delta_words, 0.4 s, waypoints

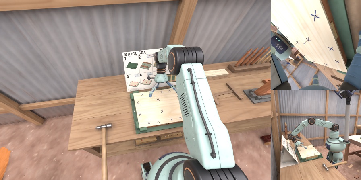R 188 703 474, 9 81 -58, 79 30 54, 142, tips 0 -109 127, 96 55 128, -95 55 129. Base. Head -10 54. Camera 1551, 0 81 58, 100 0 0

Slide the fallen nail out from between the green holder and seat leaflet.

R away 2i500500500m500500500 B500500500
